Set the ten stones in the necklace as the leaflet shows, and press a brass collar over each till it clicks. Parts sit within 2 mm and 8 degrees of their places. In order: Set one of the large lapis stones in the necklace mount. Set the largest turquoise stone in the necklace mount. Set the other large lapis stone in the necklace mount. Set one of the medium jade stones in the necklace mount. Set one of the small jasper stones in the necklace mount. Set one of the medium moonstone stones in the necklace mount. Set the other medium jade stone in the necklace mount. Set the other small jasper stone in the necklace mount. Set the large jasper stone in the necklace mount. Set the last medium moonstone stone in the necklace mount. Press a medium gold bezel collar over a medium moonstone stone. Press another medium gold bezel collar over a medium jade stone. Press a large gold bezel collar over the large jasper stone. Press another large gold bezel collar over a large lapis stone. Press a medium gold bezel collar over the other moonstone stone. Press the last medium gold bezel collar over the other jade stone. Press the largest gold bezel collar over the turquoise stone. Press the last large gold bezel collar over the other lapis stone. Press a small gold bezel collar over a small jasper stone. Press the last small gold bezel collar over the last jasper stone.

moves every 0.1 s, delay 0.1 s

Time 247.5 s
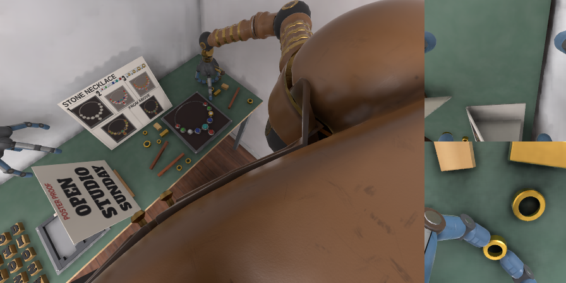C567 R495703442500600500401500489024t500478662i637500665m500522662r364500665e567579386 L311662309515598514401513511190t500605679i605500679m500395679r395500679e338595201

R501463493500499500500t500508495i492500505m500488493r506500504e509476500
R502465480500498500500i493500504r506500504e511475500
R502472467499497500500i493500504r505500503e514477498
R502481457499496500500r506500504e516482496
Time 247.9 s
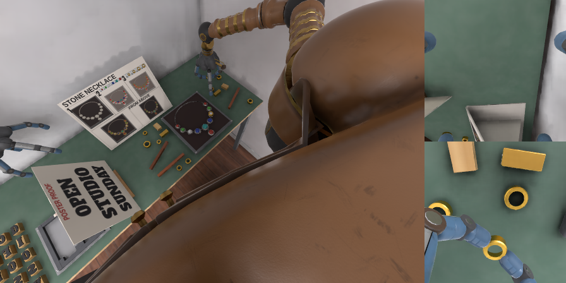C567 R496689438500600501401500487023t500479662i625500673m500521662r374500671e573569385 L311661309515598514401513511190t500605679i605500679m500395679r395500679e338595201

R502488451499495500500i496500502r506500503e516484495
R502495448499494500500i497500501r506500503e514490496
R502499448499494500500r505500503e511493496
R503505448499495500500i497500501e508497497
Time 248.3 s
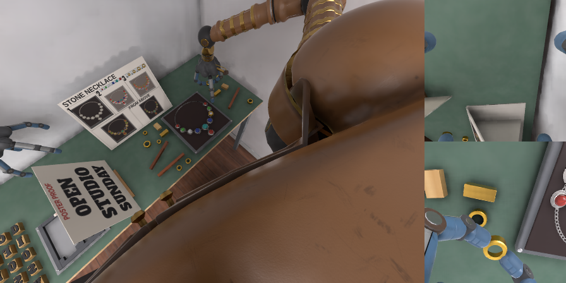C567 R496683418500600501402500480023t500479662i620500676m500521662r381500675e581561383 L310662309515598514401513511190t500605679i605500679m500395679r395500679e338595201

R502509449499496500500e503502499
R502511452499496500500e502508499
R501510459499497500500e501508500
R502509470499498500500e499507502
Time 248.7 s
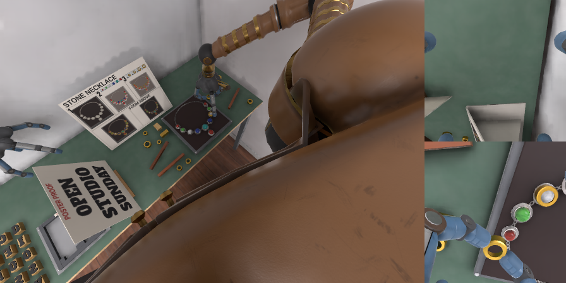C567 R497687398500600501404500474023t500479662i617500676m500521662r384500677e584561382 L310662309515598514401513511190t500605679i605500679m500395679r395500679e338595202

R501504482
R501502491
R501501497499500500500
hold
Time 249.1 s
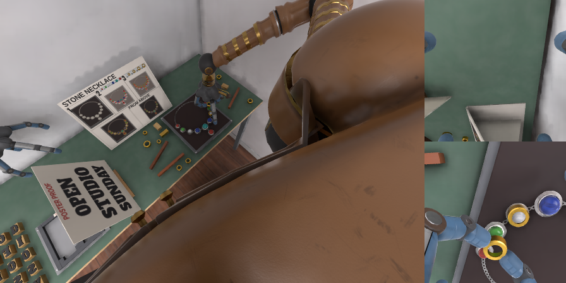C567 R497689387500600501404500471023t500479662i617500676m500521662r384500677e585562382 L310661309515598514401513511190t500605679i605500679m500395679r395500679e338595202

hold
R500501500t500506496i498500501m500489493
R500503499t500505497m500492495r501500500
R501504499t500503498m500494497
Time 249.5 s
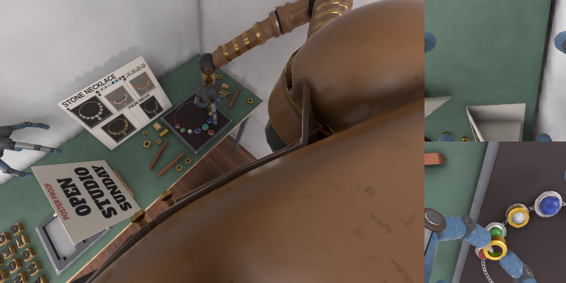C567 R497690387500600500404500471023t500479662i617500677m500521662r384500677e585562382 L310661309515598514401513511190t500605679i605500679m500395679r395500679e338595202

R501504500t500502499m500495498
R500504499i502500499m500496498r497500499
R500504499t500502499i505500497m500497498r494500497
R500504499i508500496r492500496
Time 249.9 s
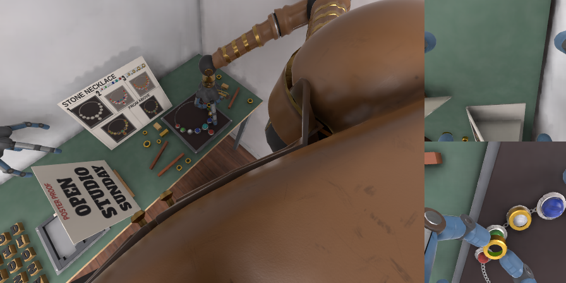C567 R497692387500600500404500471024t500478662i616500677m500522663r385500677e584564382 L310661309515598514401513511190t500605679i605500679m500395679r395500679e338595201

R501504499t500501499i509500495m500498498r491500495
R501504499i509500495r491500495
R501504500i508500496m500498499r492500495
R501504500i507500496r493500496
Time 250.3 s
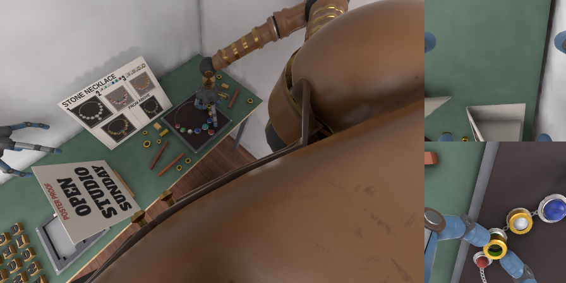C567 R497694386500600500404500471025t500478663i625500672m500522662r374500672e584566382 L311661309515598514401513511190t500605679i605500679m500395679r395500679e338595201

R501503499i505500497r495500497
R500503499i504500497r496500498
R500503499r497500498
R501502499i502500498
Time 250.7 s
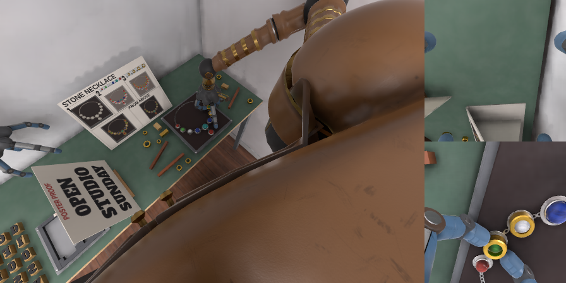C567 R497696387500600500404500471025t500478663i632500668m500522663r368500668e584567382 L310661309515598514401513511190t500605679i605500679m500395679r395500679e338595201

R501501499i501500499m500499499
Rt500501500i500500501m500499500
Rt500499500i499500501m500501500r501500501
Rt500498500
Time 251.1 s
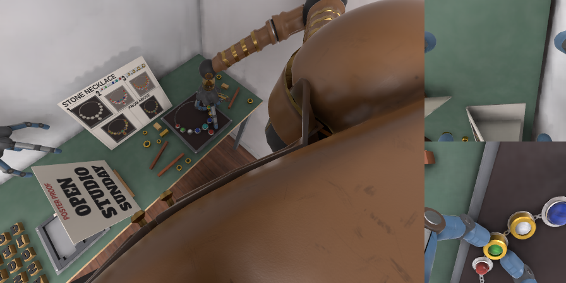C567 R497697387500600500404500471025t500478662i636500666m500522663r365500666e584568382 L310661309515598514401513511190t500605679i605500679m500395679r395500679e338595202

Rt500497500m500502500
Rm500502500
Rm500502500
Ri498500501
hold
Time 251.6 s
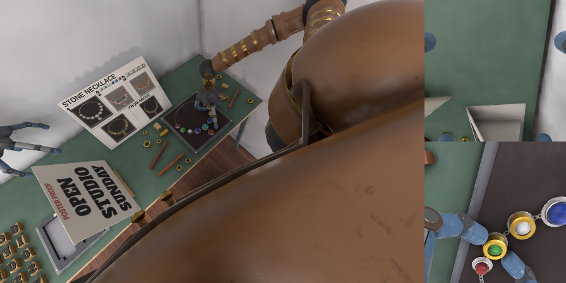C567 R497697387500600500404500471031t500474663i634500666m500525663r366500667e584568382 L310661309515598514401513511190t500605679i605500679m500395679r395500679e338595202

hold
R501495500i498500502
R501491499
R501491499i503500498r497500497
R501493500i508500494r492500494
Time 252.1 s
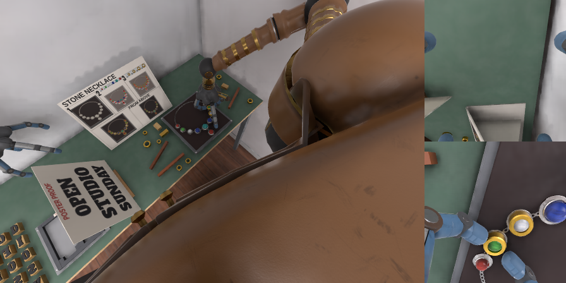C567 R497694386500600500404500471031t500474663i633500668m500525663r366500667e584566382 L310661309515598514401513511190t500605679i605500679m500395679r395500679e338595201

R501495500i510500492m500501500r491500493
Ri508500493r492500494
Ri505500495r495500496
Rt500503500i504500497m500497500
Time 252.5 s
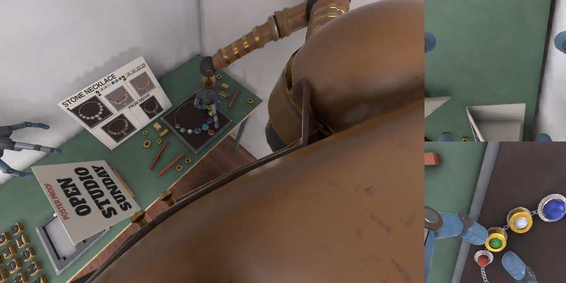C567 R497693387500600500404500471032t500474663i643500660m500526663r356500660e585565382 L310661309515598514401513511190t500605679i605500679m500395679r395500679e338595202

Rt500505500m500495500
Rm500495500r499500499
Rt500505500m500495500
Rt500505500m500495500
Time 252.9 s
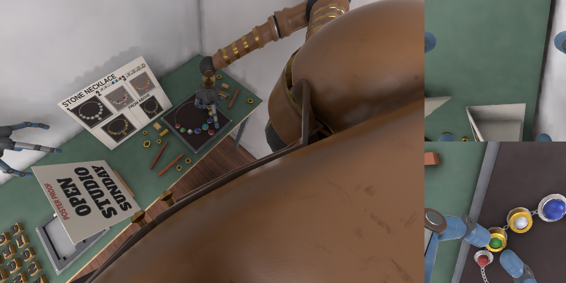C567 R497693387500600500404500471023t500479663i646500657m500522663r355500659e585565382 L310661309515598514401513511190t500605679i605500679m500395679r395500679e338595202

Rt500505500m500495500
Rt500505500m500495500
Rt500505500m500495500
Rt500501499m500497498r499500499
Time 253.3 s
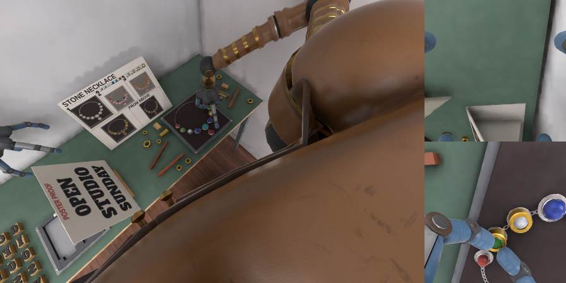C567 R497693387500600500404500471012t500485663i646500657m500516663r355500659e585565382 L310661309515598514401513511190t500605679i605500679m500395679r395500679e338595201

Rt500507495i497500503m500488492r501500501
R500500499t500502499i499500500m500497498r499500499
R500504499t500506496i497500502m500491494r501500501
R501507500t500498503i502500498m500504504r498500498
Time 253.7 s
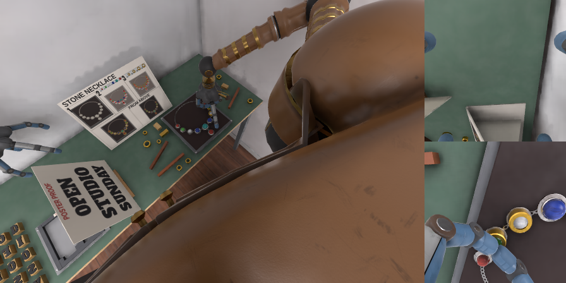C567 R497693387500600500404500471000t500491660i644500659m500508659r356500660e585565382 L310661309515598514401513511190t500605679i605500679m500395679r395500679e338595202

R501508500t500502500i499500501m500497499r499500499e494505502
R501510500t500496504i502500498m500504504r497500497
R501512500t500495505m500505505
R501514500t500495505m500505505r497500497
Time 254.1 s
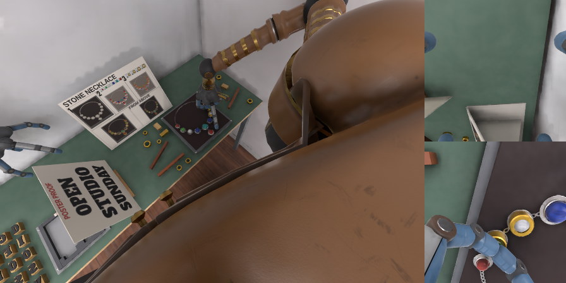C567 R497696387500600500404500471000t500492658i644500659m500508658r357500660e583567383 L310662310515598514401513511190t500605679i605500679m500395679r395500679e338595202

Rt500500502i498500502m500499501r499500499
R501512500t500502501i496500503m500496499
R501506500t500500502i498500502m500499501r498500498
R501500499t500494505i501500499m500506505r496500496
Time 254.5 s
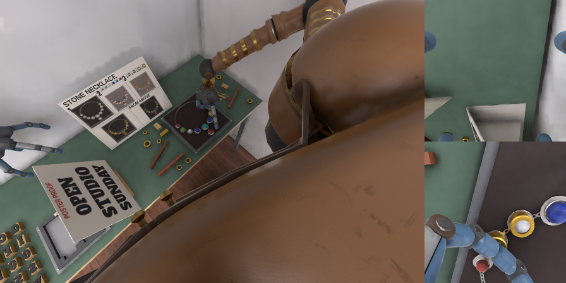C567 R497696388500600500404500471000t500492657i642500660m500507657r358500661e583567383 L310662310515598514402513511190t500605679i605500679m500395679r395500679e338595203

R501494499t500491506i503500498m500510506
R501491500t500490506i503500498
R502493499m500507503r497500497
Rt500498501
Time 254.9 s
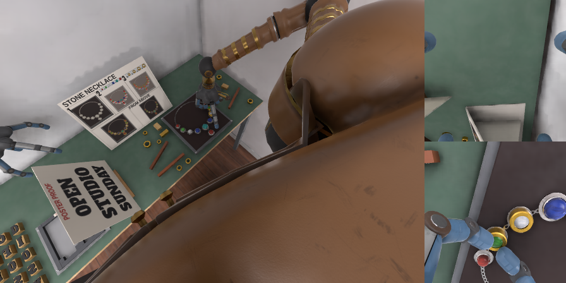C567 R497693387500600500404500471014t500482663i646500657m500516662r359500662e584566382 L311662309515598514401513511190t500605679i605500679m500395679r395500679e338595201

Rr497500497
R500499499r497500497
Rr494500494
hold
R504499501t500495500m500505500
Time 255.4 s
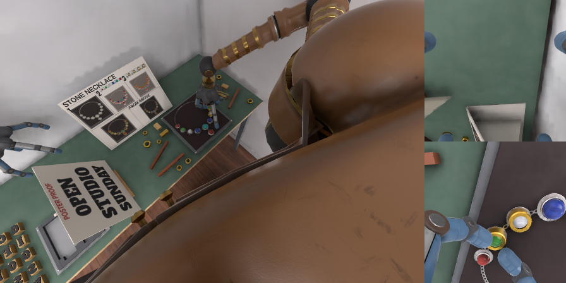C567 R497693387500600500404500471017t500482663i646500657m500518663r361500664e585565382 L310662309515598514401513511190t500605679i605500679m500395679r395500679e338595202

R511499502t500489500m500511500
R521497505e513491495
R530492508
R537489509
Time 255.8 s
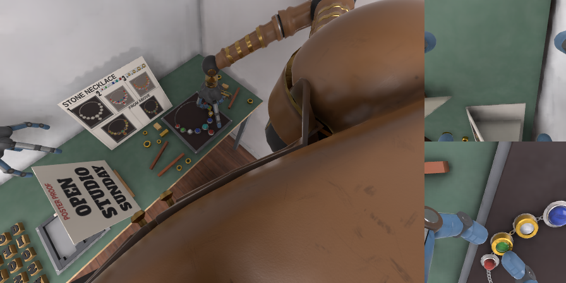C567 R500693387500600500404500471031t500474663i646500657m500525663r360500663e588563380 L311662309515598514401513511190t500605679i605500679m500395679r395500679e338595201

R542490507
R546493506e530484482
R549497505e528487481
R549500506e528489480
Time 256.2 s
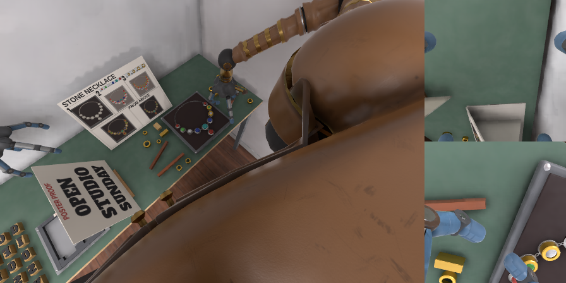C567 R517688391500600500404500471039t500471663i646500657m500529663r360500663e602555372 L310661309515598514401513511190t500605679i605500679m500395679r395500679e338595201

R548502506
R548504508
R548505511
R543507513e515498486
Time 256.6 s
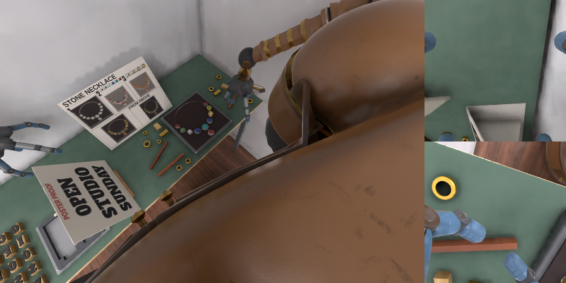C567 R541689395499600500404499471039t500471663i646500657m500529663r360500663e615552362 L310662309515598514401513511190t500605679i605500679m500395679r395500679e338595202

R536508515501500499500
R526507515
R517506511
R509503505
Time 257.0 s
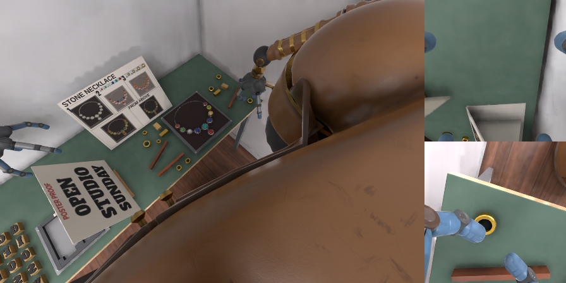C567 R557692402500600500404500471039t500471663i646500657m500529663r360500663e621552356 L310661310515598514401513511190t500605679i605500679m500395679r395500679e337595202

R504500501
hold
hold
hold
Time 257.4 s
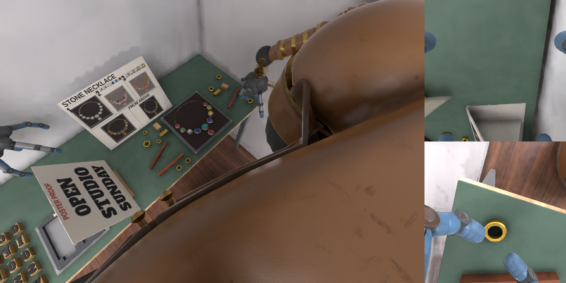C567 R560694403500600500404500471039t500471663i646500657m500529663r360500663e621553356 L310661309515598514401513511190t500605679i605500679m500395679r395500679e337595202

hold
hold
R499499498
hold
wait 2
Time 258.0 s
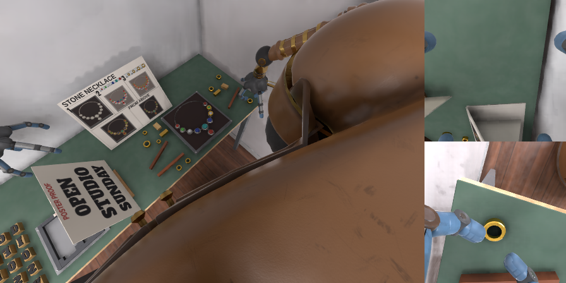C567 R560693403500600501404500471039t500471663i646500657m500529663r360500663e621552356 L310661309515598514401513511190t500605679i605500679m500395679r395500679e337595202

R501505499
R501511499
R501515499e495512506
R501515500
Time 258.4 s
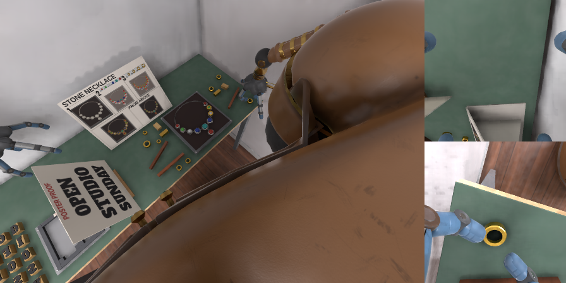C567 R560697403500600500404500471039t500471663i646500657m500529663r360500663e621555356 L310661310515598514401513511190t500605679i605500679m500395679r395500679e338595202

R501513500e501516500
R501511499e503518498
R500508498e503516497
R500504499e503513497
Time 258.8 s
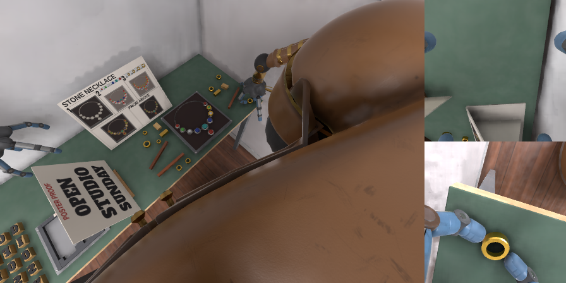C567 R560703403500600500404500471039t500471663i646500657m500529663r360500663e621561356 L310661309515598514401513511190t500605679i605500679m500395679r395500679e338595202

Re502508498
Rt500499500
R500502499t500505500m500496500
Rm500496501
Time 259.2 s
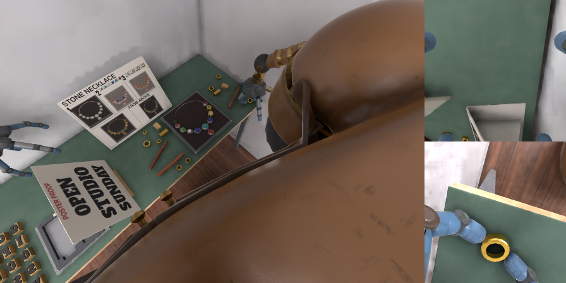C567 R560703403500600501404500471038t500471662i646500657m500529662r360500663e623564355 L310661310515598514401513511190t500605679i605500679m500395679r395500679e337595202

hold
Rt500501501m500496501
Rt500500499i499500501m500499499r495500495
Rt500502498i495500504m500497497r499500499
Ri492500507m500497498r502500502
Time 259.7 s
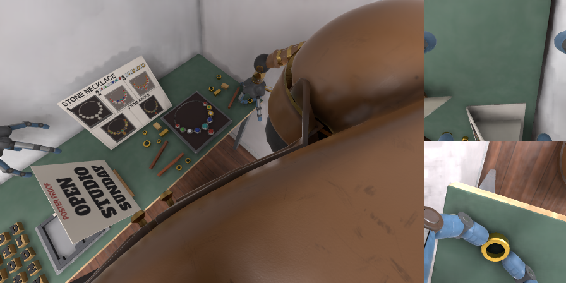C567 R560703403500600501404500471030t500475662i646500658m500525662r360500663e623564355 L310661310515598514401513511190t500605679i605500679m500395679r395500679e338595202

Ri492500506r504500503
Rt500502500i492500506r505500504
Ri492500506r506500504
Ri492500505r506500505
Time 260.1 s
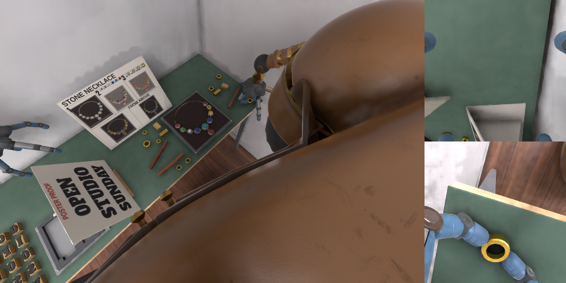C567 R560703403500600501404500471029t500476661i636500665m501525661r361500664e623564355 L310661310515598514401513511190t500605679i605500679m500395679r395500679e337595202

R501496498t500504498m499493497
R501489498499500500500t500507496i495500503m499489494r507500505
R499478499t500508495i493500504m500488493
R497469500i492500504m500488493r505500503
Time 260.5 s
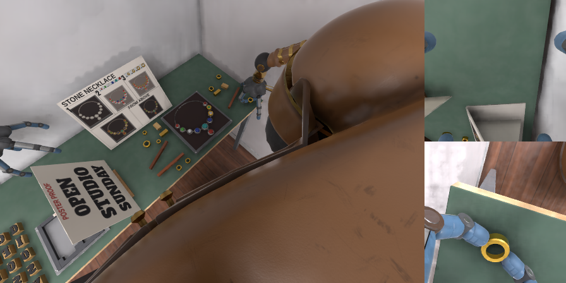C567 R560701403500600501404500471028t500476662i628500671m500524661r367500668e623562354 L310661309515598514401513511190t500605679i605500679m500395679r395500679e337595202

R489469502i493500504r505500503
R476477506i494500503r505500503e485488515
R464487510t500508495i495500502r506500503e476497524
R455495512e471505528
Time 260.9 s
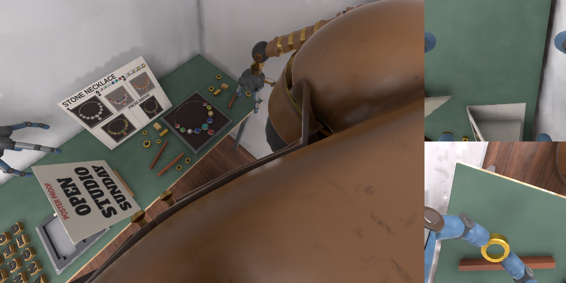C567 R552689406500600501404500471027t500477662i619500676m500523661r374500672e621555356 L310661310515598514401513511190t500605679i605500679m500395679r395500679e337595202

R450498511i498500501r504500502e467510529
R449496510r505500502e464509529
R450491506e466506525
R452483501r504500502e467499522
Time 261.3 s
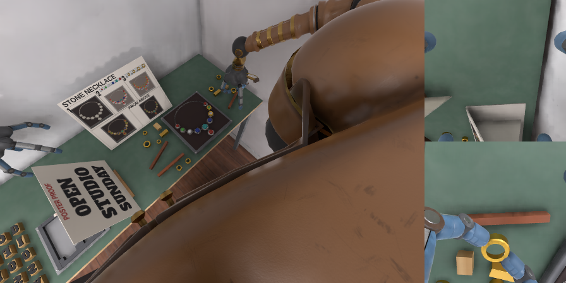C567 R530688411500600500404500471027t500477662i616500677m500524661r380500675e608558368 L310662309515598514401513511190t500605679i605500679m500395679r395500679e338595201

R455480491r503500501e473494517
R460477480e477491513
R468483468e483494509
R476491457e489496506
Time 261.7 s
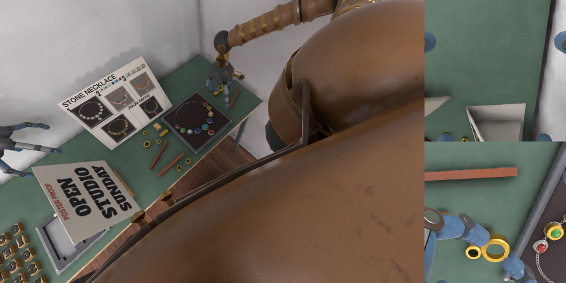C567 R511679405500600501404500471027t500477662i616500677m500524661r384500677e597554375 L311661309515598514401513511190t500605679i605500679m500395679r395500679e338594201

R483498452499500501500e490501505
R488506449
R492510449
R494511449
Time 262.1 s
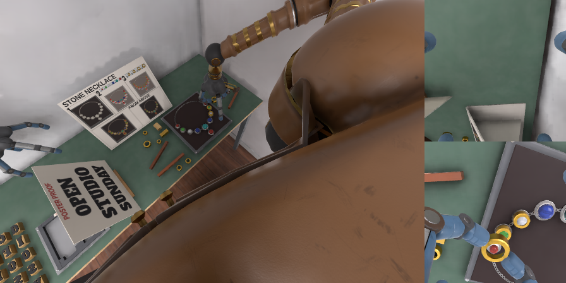C567 R504680384500600500404500471027t500477662i616500677m500524661r384500677e594554377 L310662309515598514401513511190t500605679i605500679m500395679r395500679e338595202

R495512449
R495514449e488521506 Le500500503
R496513451499499500500
R497512455
